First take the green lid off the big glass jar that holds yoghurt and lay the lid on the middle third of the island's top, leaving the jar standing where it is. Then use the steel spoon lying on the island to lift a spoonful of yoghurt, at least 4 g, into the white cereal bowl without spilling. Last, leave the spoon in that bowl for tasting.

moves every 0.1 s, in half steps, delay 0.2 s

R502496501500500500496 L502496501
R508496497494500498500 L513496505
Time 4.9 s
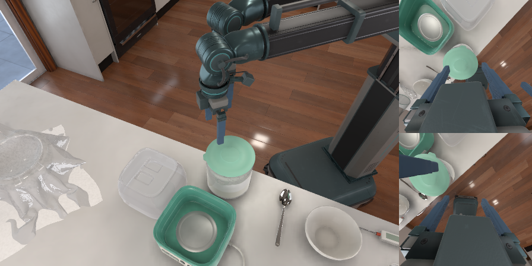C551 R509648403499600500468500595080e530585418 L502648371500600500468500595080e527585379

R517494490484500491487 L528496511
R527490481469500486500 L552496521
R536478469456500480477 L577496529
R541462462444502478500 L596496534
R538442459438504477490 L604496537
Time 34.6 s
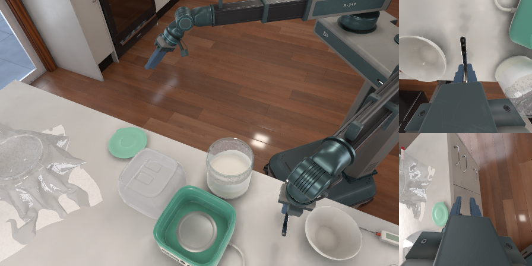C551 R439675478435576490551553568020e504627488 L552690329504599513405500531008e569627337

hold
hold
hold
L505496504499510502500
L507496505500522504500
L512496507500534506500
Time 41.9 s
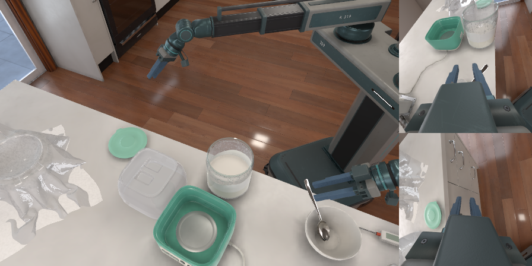C551 R439687478436577490552552568020e504639487 L568675336418558502516519597033e633639354

L469496492460470488500
L472500500448486475500
L472494506440496467500
L466482514438502467500
L462472524440506467500
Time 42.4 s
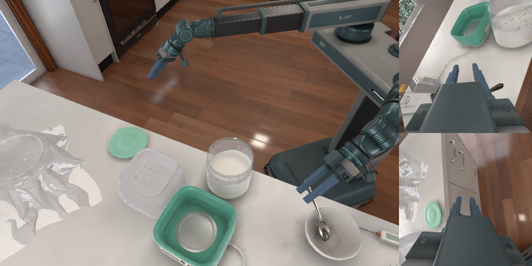C551 R439687478436576490552552568020e504639487 L558674333429555457491553584033e624639375

L473478536449502465500
L493490545459494462500
L516490545465482463500
L535486542471470465500
L539480531478458474500
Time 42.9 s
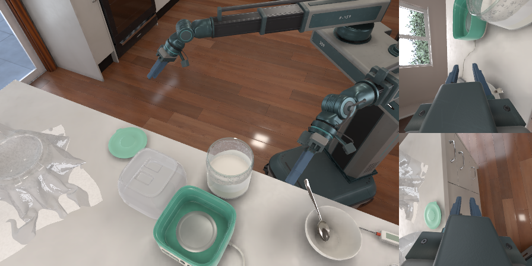C551 R439687478436576490552552568020e504639487 L552670343446550432514585551033e610639394

L538478519484448485500
L537490510496438494500
L537504510504432501500
L534508518505432504500
L531506525505436504500
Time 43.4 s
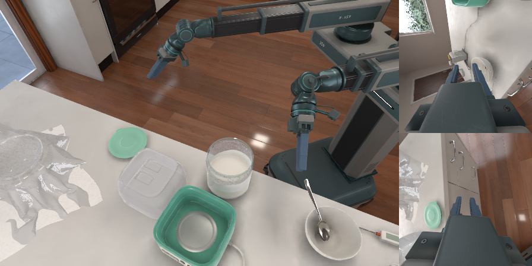C551 R439687478436576490552552568020e504639487 L561668349491545411507589545033e595639410

L523502524504450501500
L517500517502464501500
L512498509502480501500
hold
hold
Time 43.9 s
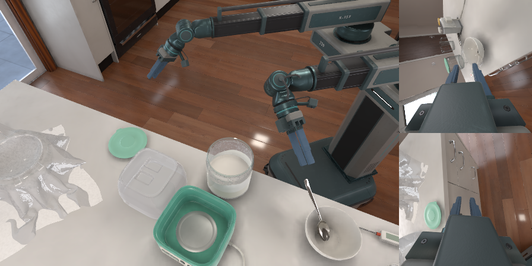C551 R439687478436576490552552568020e504639487 L567669355529547417484588544033e575639411

hold
R502500501 L502502501
R502514501e497516501 L502516501e498516499
R502532501e497534501 L502532501e500534500
R502544501e496544500 L503544499e499544497
R502546501e496546499 L503546499e501546498
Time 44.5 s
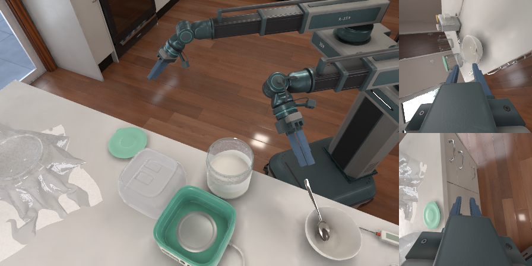C551 R439689478436576490552552568020e504640488 L567671355530548418483588545033e574640411

R502538501e500544500 L502540501e498544499
R502524501e500530500 L502526501e497530501
hold
R503496499
hold
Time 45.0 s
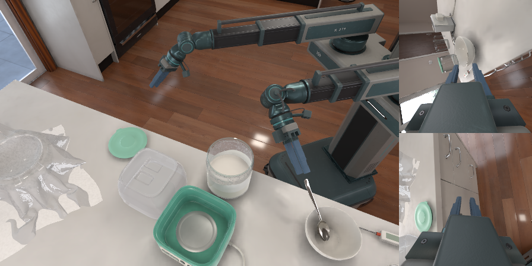C551 R439700478436576490552552568020e504651488 L567682355530548417483588545033e574651411

hold
L503500497
L505502493502500501500
L507506488504500501500
L509510484506500502500
L510512480507500503500
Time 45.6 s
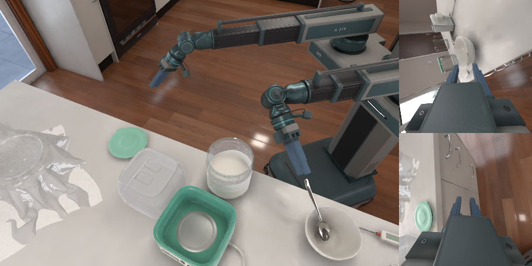C551 R439700478436576490552552568020e504651487 L568682354530548418483588545033e574651410

L510512480507500503500
L510512480507500503500
L510512480507500503500
L509512482507500503500
L509510484507500505500
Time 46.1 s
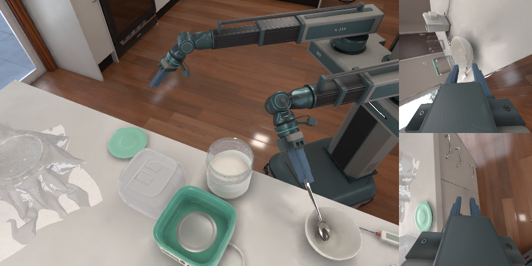C551 R439700478436576490552552568020e504651487 L570686349529554421481584551033e577651404

L507508488505500504500
L506504491504500501500
hold
hold
hold
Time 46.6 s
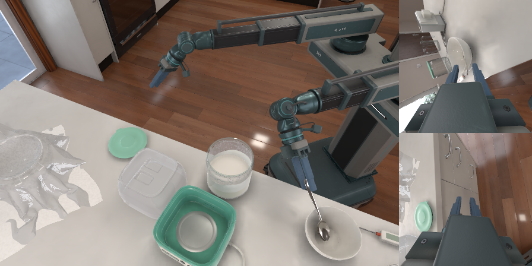C551 R439700478436576490552552568020e504651487 L571689345528559424479581555033e579651399

L502498501500500500467
hold
hold
hold
hold
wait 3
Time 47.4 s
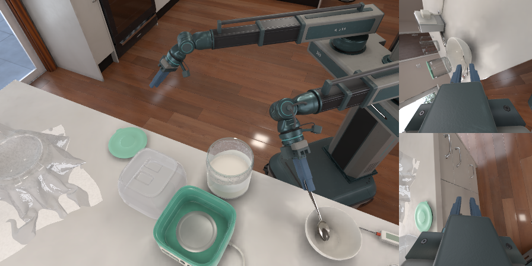C551 R439700478436576490552552568020e504651487 L571689345528559425479580556011e579651399

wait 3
L503496499
R502488501e497492501 L503488499e500492500
R502474501e497478501 L502474501e500478500
R502458501e500464500 L502460501e499464502
R502448501e502458501 L502448501e499458502
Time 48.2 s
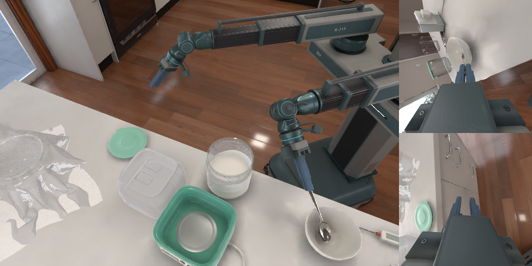C551 R439699478436576490552552568020e504651488 L571688345528559425479581556003e579651399

R502438501e506456502 L502438501e498456506
R502440501e506456502 L502442501e499456504
R502444501e502456501 L502446501e499456502
R502446501e500456500 L503448499e500456500
R502446501e500456500 L502446501e500456500
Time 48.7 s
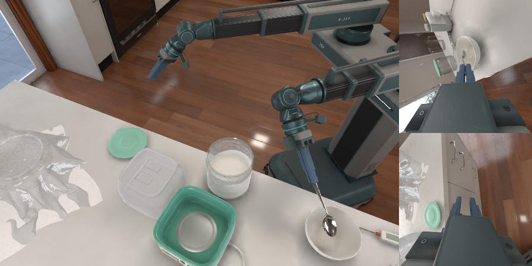C551 R439687478435575490551553568020e505640488 L571676345528558424480581554003e578640400

R502444501e500456500 L502446501e499456502
R502448501e500456500 L502448501e500456500
R503456499e494456500 L503458499e503456497
R503470499e492468499 L503472499e503468497
hold
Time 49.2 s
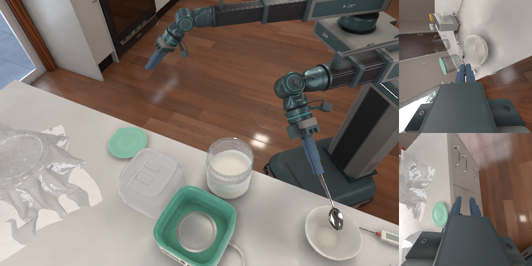C551 R439675478435575490551553568020e505627488 L571664345528558424480581554003e578627400

hold
L501484507491500496500
R502496501 L498464516483502493500
L490448526475506492500
L478440534471512491500
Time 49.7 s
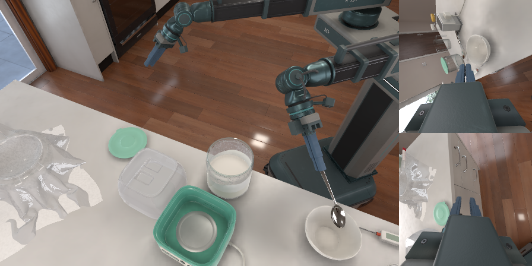C551 R439671478436576490552552568020e504623488 L571660345528559424479581555003e578623400

L463444545473522491500
L448456555481530494500
L439468560486536497500
L432476563490540498500
L427486570494544500500
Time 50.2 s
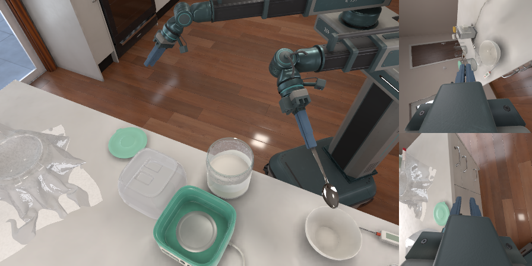C551 R439671478436576490552552568020e504623488 L563647356518537409493593537003e577623416

L423494579498546499500
L425498586500548500500
L429500590502546501500
L437500587502542501500
L446500582502536501500
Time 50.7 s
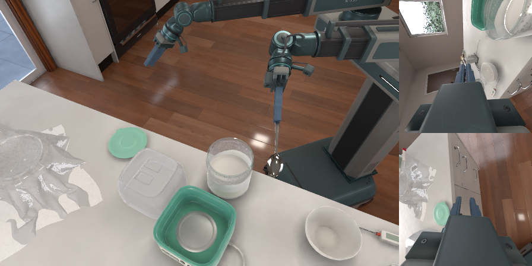C551 R439671478436576490552552568020e504623488 L545644374485533407506594532003e581623433

L462498562502528501500
L477498542500518500500
L489498522500510500500
hold
hold
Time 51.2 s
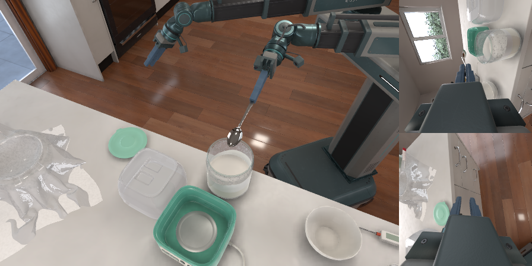C551 R439671478436576490552552568020e504623488 L530645396454534418517594529003e584623444

hold
hold
hold
L505496498
hold
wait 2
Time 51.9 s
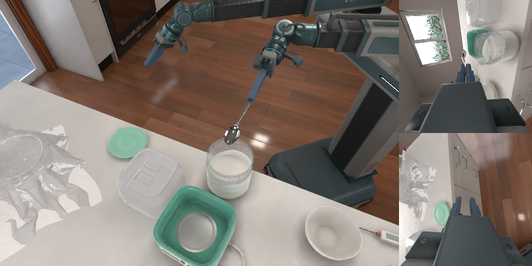C551 R439671478436576490552552568020e504623488 L529645397453534419517594529003e584623444

L497516490508498497500
L493536480516498491500
L486550471522498487500
L484556465526498484500
L484552465525498486500
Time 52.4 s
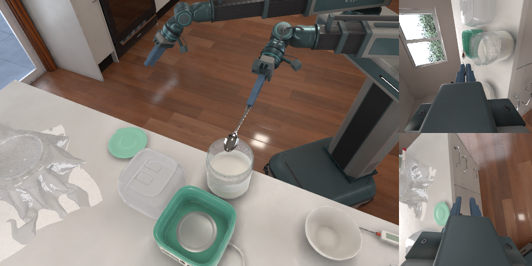C551 R439671478436576490552552568020e504623488 L528649395455540420520591535003e582623441

L485542468522500487500
L485536468520500488500
L487534469519500490500
L487534469521500491500
L488534471520500488500
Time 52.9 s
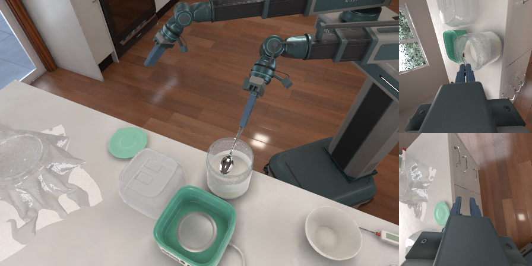C551 R439671478436576490552552568020e504623488 L523663385463563432532577555003e573623429

L489532474520500488500
L488530476522500489500
L489528478521500491500
L492524482519500490500
L495516485514500493500
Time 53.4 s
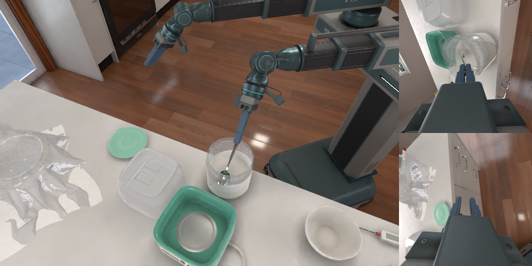C551 R439671478436576490552552568020e504623488 L519672378470578445538563567003e564623415

L497510490509500495500
L500502496505500498500
L503494503497500501500
L513468520481500510500
L526436543460500520500
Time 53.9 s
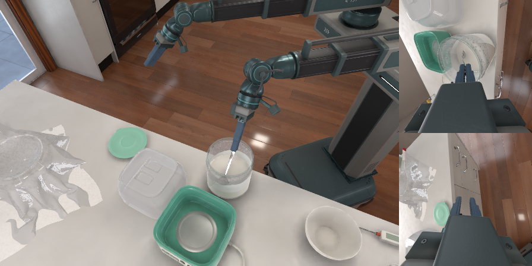C551 R439671478436576490552552568020e504623488 L517677375475585454542552574003e558623408

L546398579442500531500
L558366603433500538500
L554348592431500539500
L537348564436500537500
L519378533450500528500
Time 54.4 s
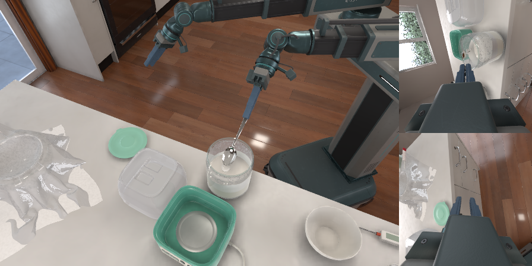C551 R439671478436576490552552568020e504623488 L526657390460554426527584547003e577623435

L509416514467500519500
L503454503483500510500
hold
hold
L503496499
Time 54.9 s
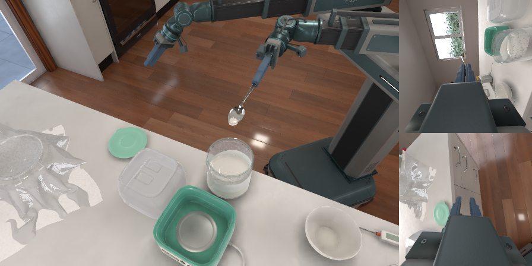C551 R439671478436576490552552568020e504623487 L531632400452513413506599512003e587623448

hold
hold
hold
hold
hold
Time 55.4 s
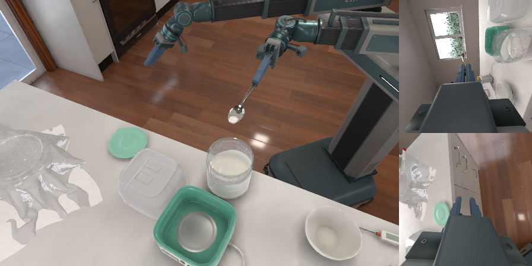C551 R439671478436576490552552568020e504623488 L531631400452513413506599511003e586623448

L509496488498496499500
L516496476498492499500
L526496461500486500500
L535496449499480502500
L544496438499476502500
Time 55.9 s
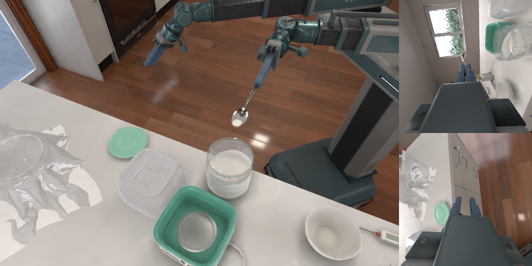C551 R439671478436576490552552568020e504623488 L532631397455512412506599511003e586623447

L552496430500472500500
L557496428500470500500
L560496431500470500500
L561496434500468500500
L563496435500468500500
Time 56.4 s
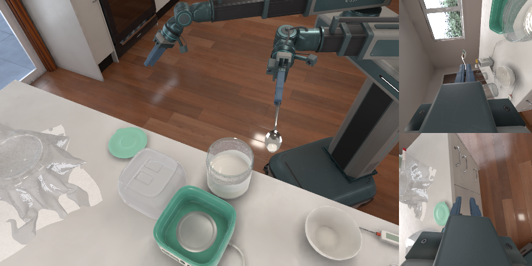C551 R439671478436576490552552568020e504623488 L545631378479512403503599512003e585623438

L565496435500466500500
L569496439500464500500
L570498444500464500500
L566504449502466501500
L553522459511472504500
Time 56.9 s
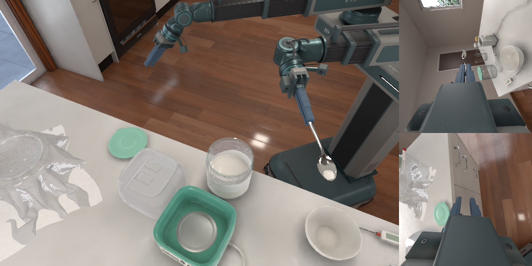C551 R439671478436576490552552568020e504623488 L560631362506513401500599513003e582623425

L538544470521482506500
L523566481531490508500
L512580487539496511500
L506584485542500513500
L508584480542502513500
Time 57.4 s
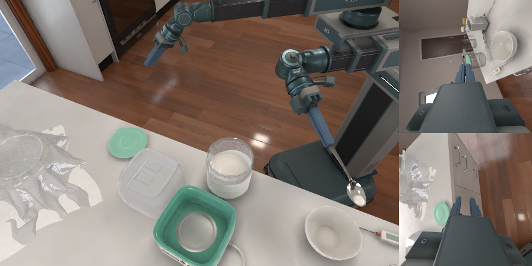C551 R439671478436576490552552568020e504623488 L572643351527531409492595530003e581623413

L510576476540502512500
L510568474538500513500
L509558471534500512500
L511550472531500508500
L510540476527500509500
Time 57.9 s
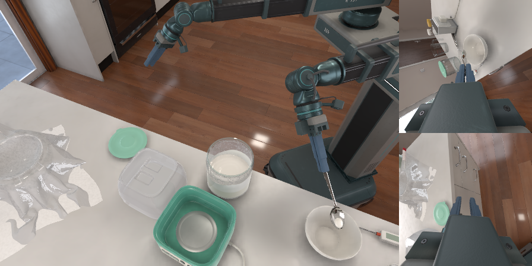C551 R439671478436576490552552568020e504623488 L574663345522563425483578560003e585623400

L508532480523500507500
L508520486517500505500
L504512491511500504500
L503504497
hold
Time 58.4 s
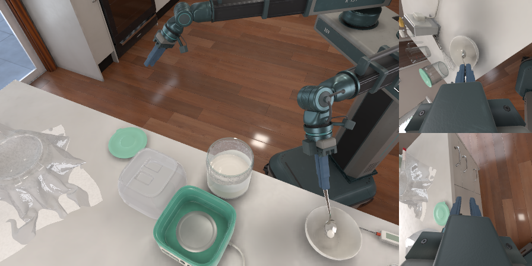C551 R439671478436576490552552568020e504623488 L576674339517581443478559578003e588623386

hold
hold
hold
hold
hold
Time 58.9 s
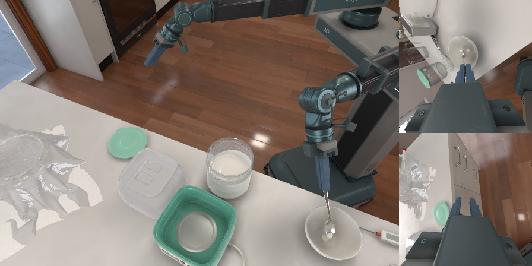C551 R439671478436576490552552568020e504623488 L576674338516581444478558578003e589623384

hold
hold
hold
hold
hold
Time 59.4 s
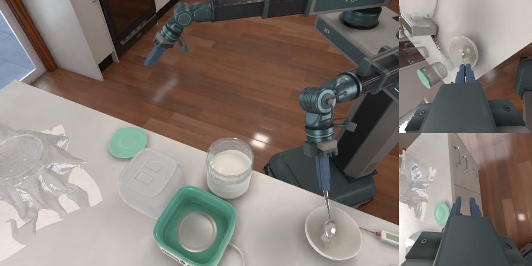C551 R439671478436576490552552568020e504623488 L576674338516581444478558578003e589623385

hold
hold
hold
hold
hold
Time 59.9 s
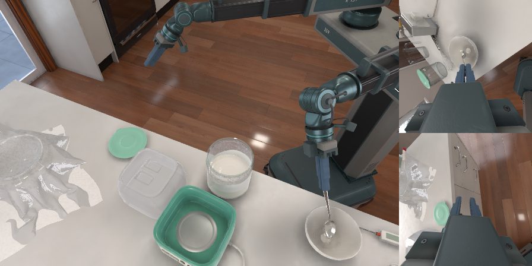C551 R439671478436576490552552568020e504623488 L576674338516581444478558578003e589623385

hold
hold
L500486504493500497500
L499470508481500494500
L495448517468500489500
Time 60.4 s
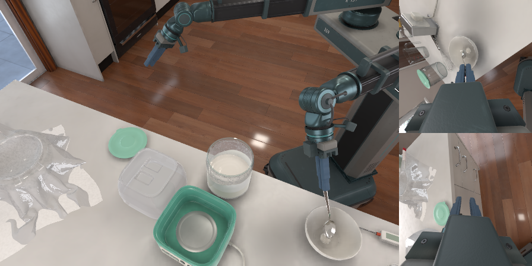C551 R439671478436576490552552568020e504623488 L576674338517581444478559578003e589623385

L495430524458500487500
L493414534452500485500
L489406543449500486500
L482402551451504487500
L473410558458508487500
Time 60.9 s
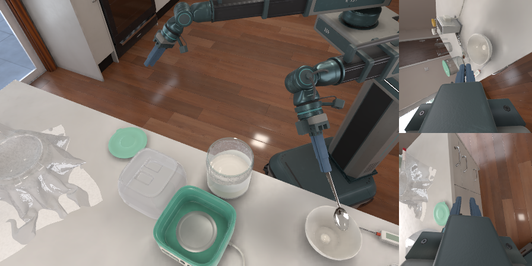C551 R439671478436576490552552568020e504623488 L574658345524555420486584553003e585623400

L449438564473522493500
L424472567488538497500
L412490575496548499500
L408498580500550500500
L409502587502548501500
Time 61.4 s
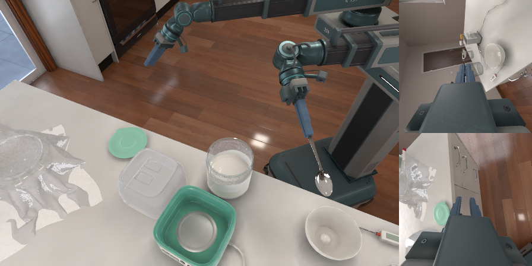C551 R439671478436576490552552568020e504623488 L560643362507531405499595531003e581623421

L414504591503546499500
L419504595503546499500
L424506594504542500500
L437526567515534495500
L451548532523524490500
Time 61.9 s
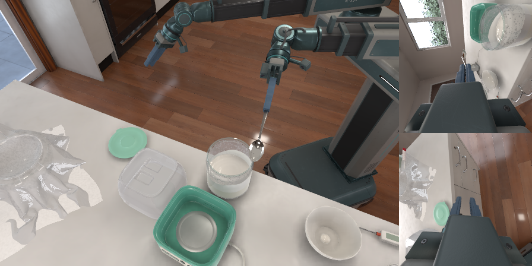C551 R439671478436576490552552568020e504623488 L539643384470532410511595530003e583623438

L468558494529512488500
L477558471529504486500
L482552465525500486500
L485542468522500487500
L487536469522500489500
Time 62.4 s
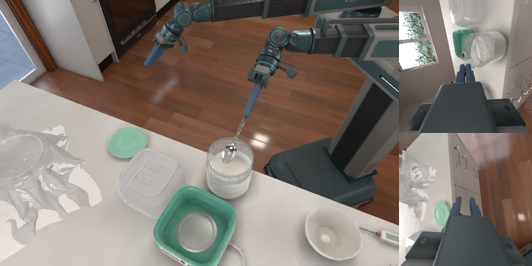C551 R439671478436576490552552568020e504623488 L525657390459554426527584546003e578623436

L487534469519500490500
L487532469519500490500
L488532471520500488500
L488530476520500488500
L489530478520500488500
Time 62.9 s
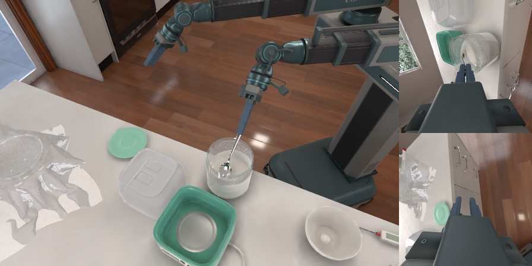C551 R439671478436576490552552568020e504623488 L521668381466570438535571561003e569623423

L491526479519498490500
L492522482519500490500
L495516485516500493500
L497510490510500496500
hold
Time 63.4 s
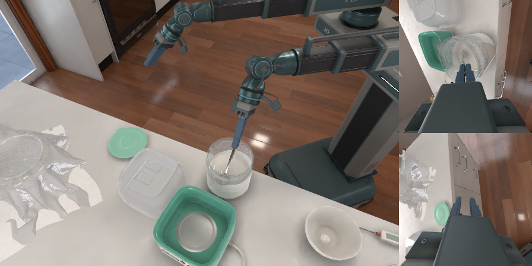C551 R439671478436576490552552568020e504623488 L517676376474583451541555572003e560623411

L504494501497500501500
L514468519480500512500
L526436543460500520500
L545398581442500531500
L558366603431500537500
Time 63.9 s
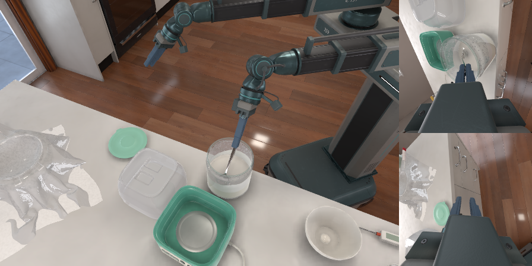C551 R439671478436576490552552568020e504623488 L519673377471579446539561569003e561623412

L554348592429500538500
L538348567434500536500
L518380535450500529500
L507416514467500519500
L504454501483500510500
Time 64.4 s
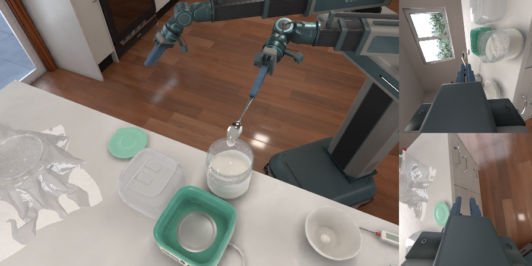C551 R439671478436576490552552568020e504623487 L530642398454530416516595526003e584623446

hold
hold
hold
hold
hold
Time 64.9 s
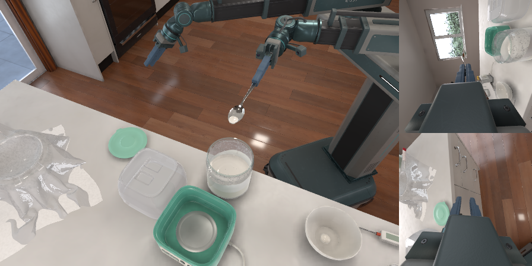C551 R439671478436576490552552568020e504623488 L531631400452513413506599511003e586623449

hold
hold
hold
hold
hold
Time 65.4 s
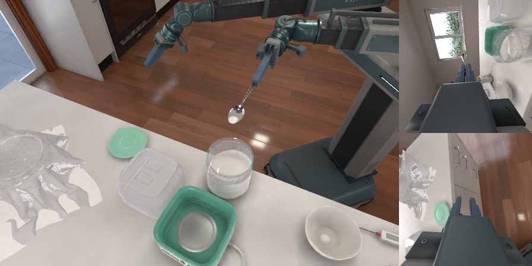C551 R439671478436576490552552568020e504623488 L531631400452513413506599511003e586623449

hold
hold
L509496488500496500500
L516496476500492500500
L526496461500486500500
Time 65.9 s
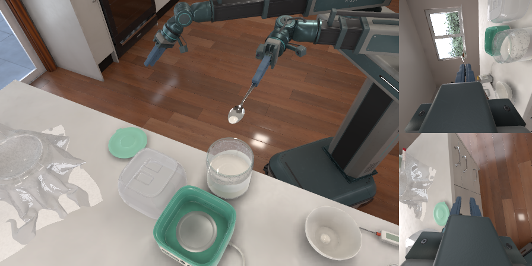C551 R439671478436576490552552568020e504623488 L531631400452513413506599511003e586623449

L535496449500482500500
L544496438499476502500
L552494430499472502500
L556496430498470499500
L560496431500470500500
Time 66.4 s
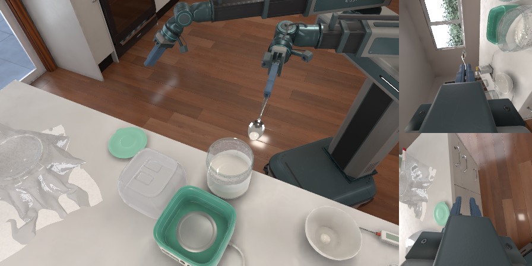C551 R439671478436576490552552568020e504623488 L539631386468513406504599512003e585623442

L562496432500468500500
L563496433500468500500
L565496435500466500500
L568496439500464500500
L567498445500464500500
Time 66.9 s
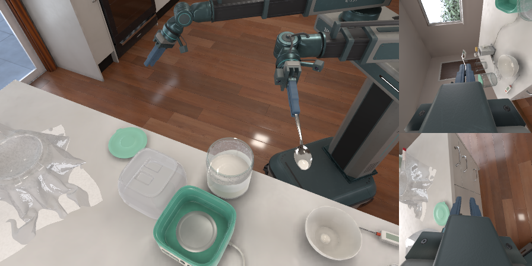C551 R439671478436576490552552568020e504623488 L555631367496513401501599513003e583623430

L566504449502466501500
L555522459512472503500
L537544472521482506500
L523566481531490508500
L512580487539496511500
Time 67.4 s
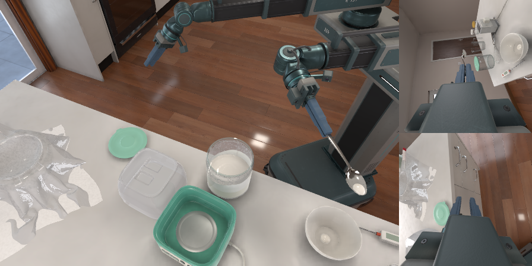C551 R439671478436576490552552568020e504623488 L569634354524517404497599516003e581623417

L508586486542500513500
L508582480542502513500
L510574476540500514500
L509568473538500513500
L509558471535500510500
